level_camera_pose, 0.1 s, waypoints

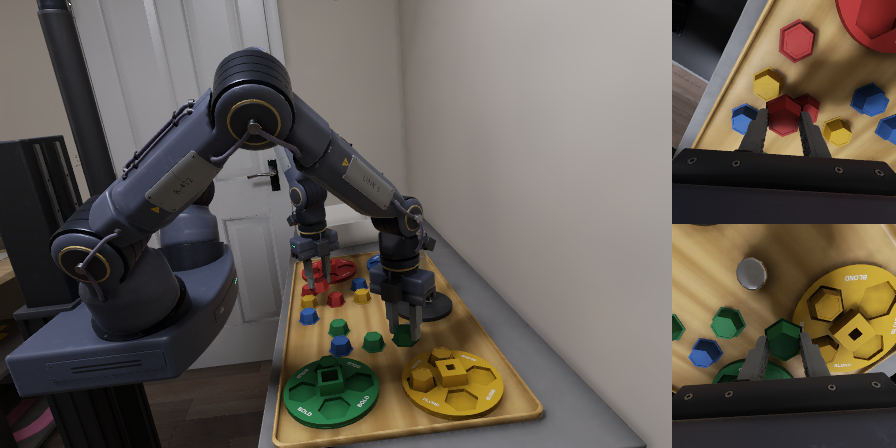R 85 411 645, 1 100 0, 76 0 -65, 35. L -86 411 898, 0 100 -1, 84 1 55, 35. Base. Camera 1289, -3 29 96, 99 10 0
R521603411501600500576500435035 L479603475500600499584501555035 B500500500

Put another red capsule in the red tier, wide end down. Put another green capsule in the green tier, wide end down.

R509603404500600500568500427029 L481603495500600500584500555031
